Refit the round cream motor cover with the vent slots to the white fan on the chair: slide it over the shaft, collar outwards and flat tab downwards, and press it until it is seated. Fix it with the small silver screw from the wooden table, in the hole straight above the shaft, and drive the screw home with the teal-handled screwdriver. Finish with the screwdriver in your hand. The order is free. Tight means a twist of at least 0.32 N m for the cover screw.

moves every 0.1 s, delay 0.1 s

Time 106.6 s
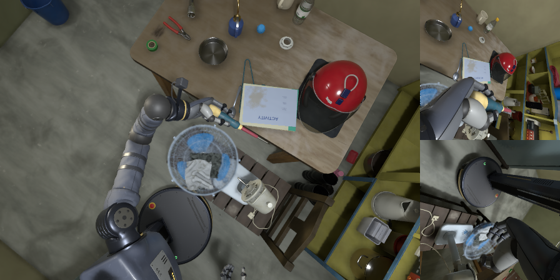C582 R528756146531554578419558492040t515519624i521574626m504574625r488575622l472577609e518685041 L512668293585521451472440425016t516471623i524439625m506442624r490457556l478459551e430715288

R497523498497523518500 L473465510510493496500t501468487i497520492m500514493e472474509
R497523499497523519500 L472464508510493496500e476475507
R497523499497523519500 L472464506509493496500
R498523499497523519500 L473465504509493496500
R499523500497523519500 L473464502510493497500t501469487i497518492m498513493
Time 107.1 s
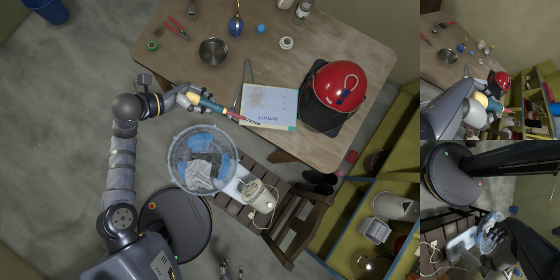C582 R527770144540572557409526532040t515519624i521574626m504574625r488575622l472577609e522689044 L497648300592522469480458411016t516472624i523439625m507441624r490457556l478459551e417701292

R499523500497523519500 L472464499511493497500t501470488
R500522501497523519500 L471465497511493496500
R500522502497523519500e511509510 L471465495510493496500
R501523502496522519500 L472467494509493497500
R503522502496522519500 L478474494508495497500
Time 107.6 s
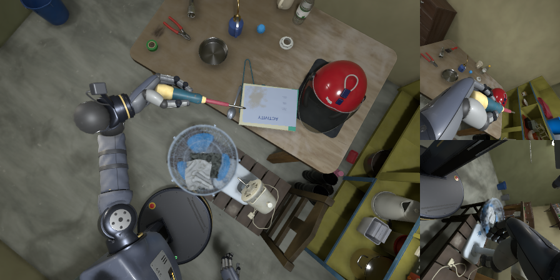C582 R526782144533586539423501564040t515519624i521574626m504574625r488575622l472577609e526694047 L483631299596521484489475404016t516472624i523439625m506442624r490457556l478459551e410691293

R503523502496522519500 L485482496506497498500
R503523503497523519500 L493491498t502469488
R504523503497523519500 L498497500
R505524503496522519500
R505524504496522519500
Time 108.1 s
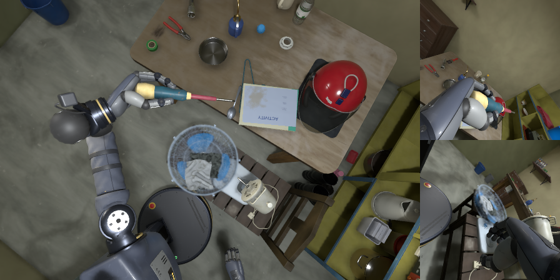C582 R527796145510597521463484592040t515519624i521574626m504574625r488575622l472577609e531702054 L476622298598520491494484402016t516472624i523439625m506442624r490457556l478459551e403685292

R505524505496522519500
R506524505496522519500
R506524505496523519500
R507524505496523518500
R507525505496523518500
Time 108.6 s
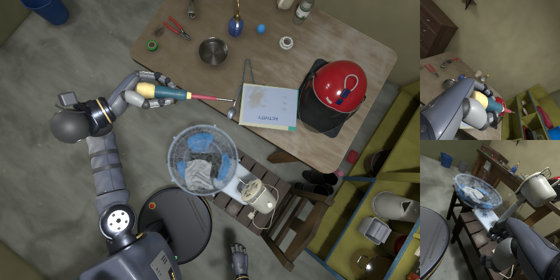C582 R529808147485598516505485599040t515519624i521574626m504574625r488575622l472577609e533710059 L476622298598520491494484402016t516472624i523439625m506442624r490457556l478459551e404685292

R507525505496523518500
R506525505496522518500
R507523506497521516500
R505518504497516513500
R503512502498511508500
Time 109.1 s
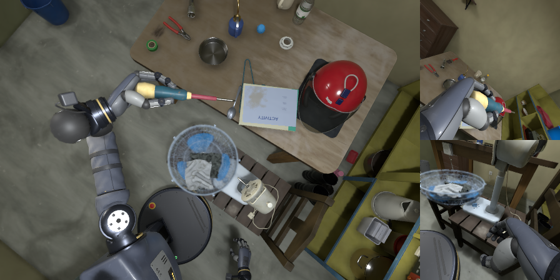C582 R531820150460589521547500588040t515519624i521574626m504574625r488575622l472577609e532720065 L476623298598520491494484402016t516472624i523439625m506442624r490457556l478459551e404685292

R502506501499505503500
hold
R500499501500500500500
hold
R500500500
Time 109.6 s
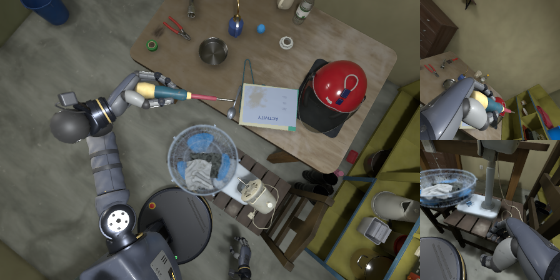C582 R532824151456587523555506583040t515519624i521574626m504574625r488575622l472577609e532722067 L476622298598520491494484402016t516472624i523439625m506442624r490457556l478459551e404685292

hold
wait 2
Rt500496501i499505501m500496498r500499500
Rt500487502i498515502m501483487r500486494l501494499
Rt500477500i496524500m502471468r501470477l504476491
Rt500474498i495525497m502475458r502468457l507462470
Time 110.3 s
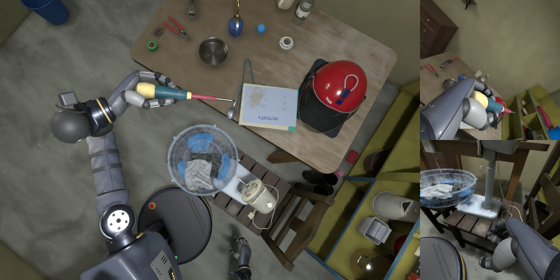C582 R532824151456587523555506583047t515511626i520585627m504563617r487566618l473573609e532722067 L476623298598520491494484402016t516472624i523439625m506442624r490457556l478459551e404685292

Rt500480497m502487464r504481454l505470457
Rm501498484r502494472l504487462
Rm500499494r500499489l501499482
Rm500500497r500500495l501500494
Rt500508501i500496501l500501497
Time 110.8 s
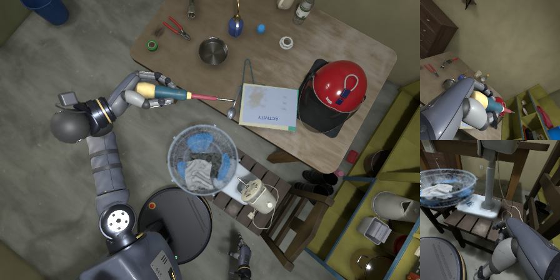C582 R532824151456587523555506583071t515488623i515605624m506543577r491540570l479538563e532722067 L476622298598520491494484402016t516472624i523439625m506442624r490457556l478459551e404685292

Rt500516501i500489501
Rt500516501i500488501
Rt500513500i500487500
Rt500513500i500487500
Rt500514500i500487500
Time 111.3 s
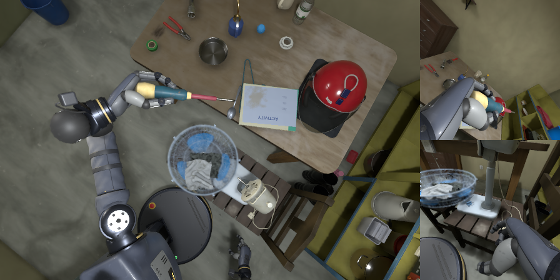C582 R532824151456587523555506583045t515506624i515590625m506543575r490540566l479539560e532722067 L476622298598520491494484402016t516472624i523439625m506442624r490457556l478459551e404685292

Rt500514500i500487500
Rt500511500i500488500 Lt501470488i498518493m499514492
Rt500508500i500488500
Rt500508500i500489500
Rt500501499i500497499
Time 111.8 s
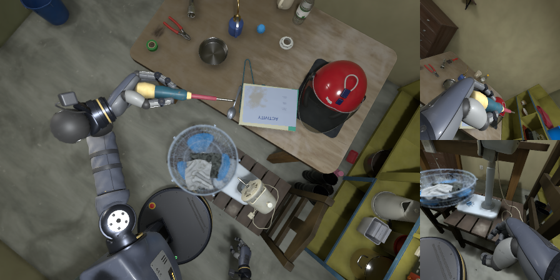C582 R532824151456587523555506583018t515524624i515570625m506543575r490540566l479539560e532722067 L476622298598520491494484402016t515472624i524440625m506442624r490457556l478459551e404685292

Rt501513497i501487497m500500498r500500498l500500498
Rt500501500i500499500m499500500r500500499l500500499
Rt501511498i501489498m500500498r500500498l500500499
Rt500497502i499504502m500500501r500500501l500500501
Rt501506499i501494499m500500499r499500500l501500500
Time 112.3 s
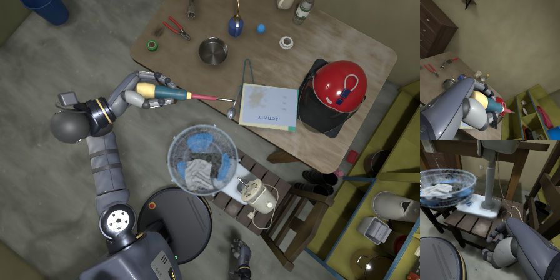C582 R532824151456587523555506583003t515533623i516559624m506543573r490540565l479539559e532722067 L476622298598520491494484402016t515472624i524440625m506442624r490457556l478459551e404685292

Rt499496501i499505501m500500501r500500501l500500501
hold
Ri499505501
hold
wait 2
R500503500e501503500 L500503500e501503500
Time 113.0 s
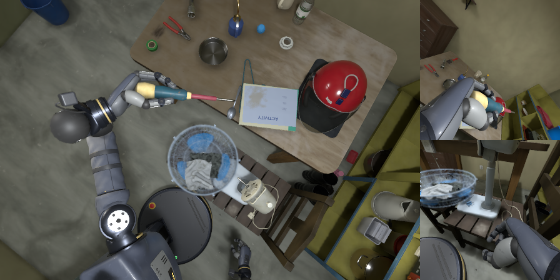C582 R532824151456587523555506583008t515530624i515564625m506543574r490540566l478539560e532722067 L476622298598520491494484402016t515472624i524440625m506442624r490457556l478459551e404685292

R500507500e501507500 L500507500e501507500
R500511500e500512500 L500511500e500511500
R500515500e500515500 L500515500t503470489i497517493e499515500
R500519500e500519500 L500519499e499519500
R500522500e500522500 L500522499e501522500
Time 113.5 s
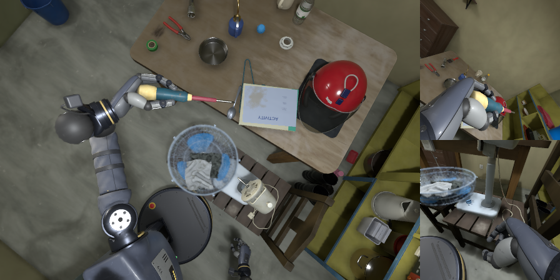C582 R532829151456587523555506583008t515530624i515564625m506543574r490540566l478539560e532729067 L476628298598520491494484402016t515472624i524440625m506442624r490457556l478459551e404692292

R500525500e499525500 L500525500e504526501
R500528500e497527501 L500528500e506530501
R500525500e498524501 L500525500t502472489m499513493e503526501
R500521499e499521500 L499521500e500521500
R500520499e500520499 L499519500e500520500
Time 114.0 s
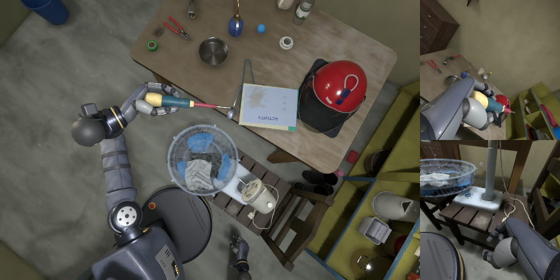C582 R532842151455586523555506583008t515530624i515564625m506543574r490540566l478539560e532740067 L476641298598520491494484402016t516472624i525440625m506442624r490457556l478459551e406703293

R500521499e500521500 L500520499e499520500
R500520500e501520500 L501520500t503470489m500514493e499519500
R500520501e501520500 L500521500e499520500
R500521500e500522500 L499522500e500522500
R500521500e500521500 L500521500e499521500
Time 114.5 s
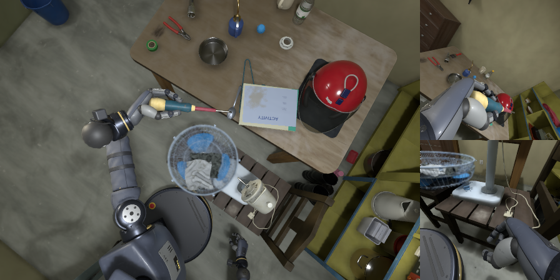C582 R532853151456587523555506583008t515530624i515564625m506543574r490540566l478539560e532751067 L476651298598520491494484402016t516471624i525440625m504442623r490457556l478459551e406714293

R500520500e500520500 L500519500e499519500
R500519500e500520500 L500519500e499519500
R500520500e500520500 L499520500e499519500
R500522499e500521500 L500521500e501522500
R500521500e500521500 L500521499e500521500
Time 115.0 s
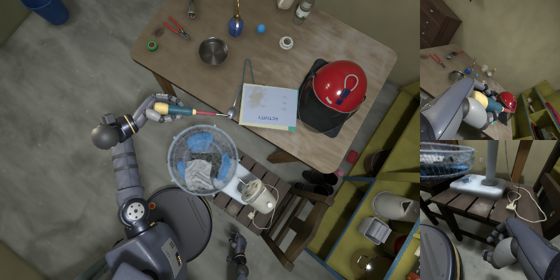C582 R532863151456587523555506583008t515530624i515564625m506543574r490540566l478539560e532762067 L476662298598520491494484402016t516471624i525440625m504442623r490457556l478459551e406725292

R500520500e500520499 L500520499e499520500
R500521500e500521500 L500521500e499521500
R500521500e500521500 L500521500t502471489i496518493e499521500
R500521500e500521500 L500521500e500521500
R500520500e500520500 L499520500e499520500
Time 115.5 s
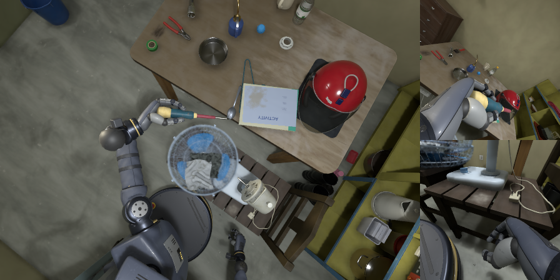C582 R532875151456587523555506583008t515530624i515564625m506543574r490540566l478539560e532773067 L476674298598520491494484402016t516472624i524440625m504442623r490457556l478459551e406737292

R500519499e500519500 L499519500e499519500
R500518500e501518500 L500518500e499517500
R500519500e501519500 L500518499e499518500
R500521500e500522500 L500521499e501521500
R500523500e499523500 L500522500e501523500
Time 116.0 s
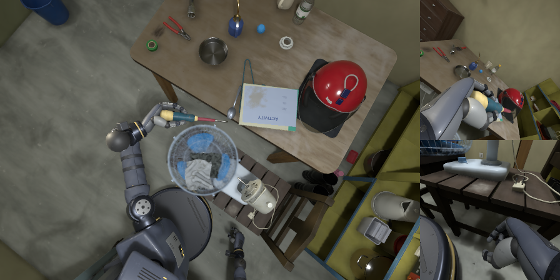C582 R532886151456587523555506583008t515530624i515564625m506543574r490540566l478539560e532786067 L476685298598520491494484402016t515472624i524439625m504442624r490457556l478459551e406749293

R500522500e499522500 L500522500e500522500
R500520500e500520500 L500520500t502472489i497518492m501513493e499520500
R500519500e501519499 L500519500e498519500
R500520500e501520500 L500520500e498520500
R500520500e500520500 L500520500e499520500
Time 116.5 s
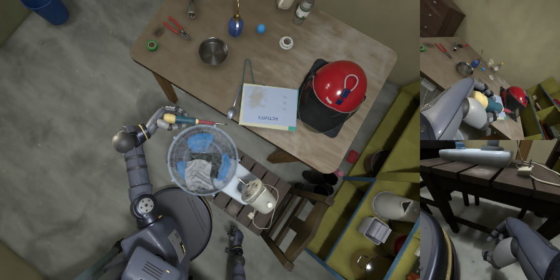C582 R532897151456587523555506583008t515530624i515564625m506543574r490540566l478539560e532795067 L476695298598520491494484402016t515472624i524440625m505442624r490457556l478459551e406758292

R500519500e500519500 L500518500e498518500
R500515500e502516499 L500515500e495514499
R500511500e503511499 L499511499e493509499
R500507499e502507499 L499506499e496506499
Re500503500
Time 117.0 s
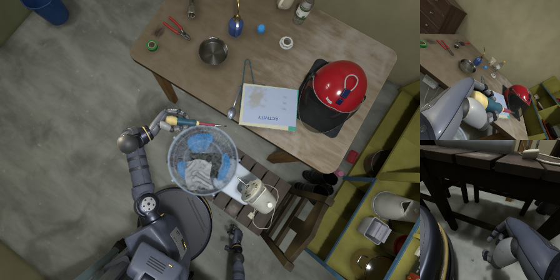C582 R532905151456587523555506583008t515530624i515564625m506543574r490540566l478539560e533804067 L476704298598520491494483402016t515472624i524440625m505442624r490457556l478459551e404766292

hold
hold
L500501500
hold
hold
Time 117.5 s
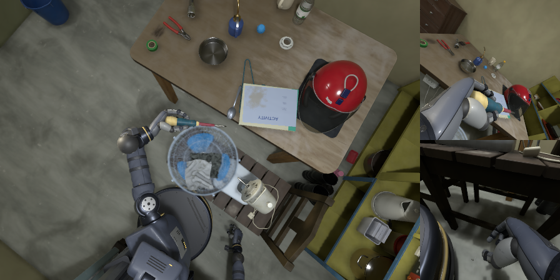C582 R532906151456587523555506583008t515530624i515564625m506543574r490540566l478539560e533805067 L476705298598520491494484402016t515472624i524440625m505442624r490457556l478459551e404767292

R500504500e500504500 L500504500e498503500
R500510500e500510500 L500510500e498510500
R499517500e500517500 L500516500e499516500
R500522501e499522500 L500522500e503523501
R500527500e497527501 L500527499e506529501
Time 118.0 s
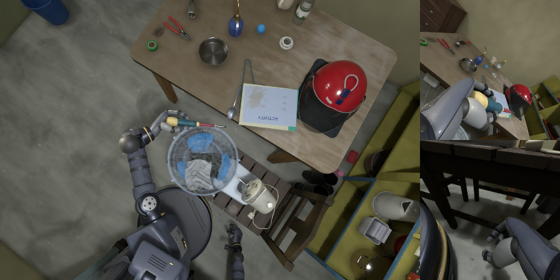C582 R532910151456587523555506583008t515530624i515564625m506543574r490540566l478539560e532809067 L476709298598520491494484402016t515472624i524440625m505442624r490457556l478459551e404771292

R500525500e498525501 L500525500e504526501
R500523500e499523500 L500523500e502524500
R501521500e500522500 L499521500e500522500
R500522499e500521500 L500522500e499521500
R500521499e500520500 L500521500t503471489i497518492e499521500
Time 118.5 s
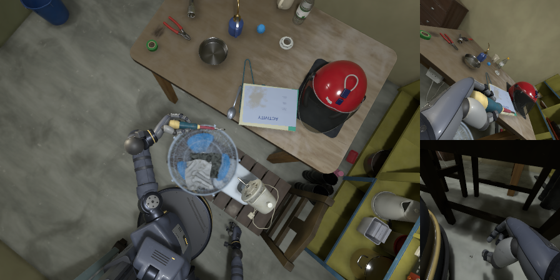C582 R532923151456586523555506583008t515530624i515564625m506543574r490540566l478539560e532822067 L476722298598520491494484402016t515472624i524440625m505442624r490457556l478459551e406785293

R500520500e500520500 L500520499e500520500
R500519500e500520500 L500519500e500519500
R500518500e501519500 L500518500e499518500
R500520500e500520500 L500519500e499519500
R500521500e500521500 L500520500e499520500
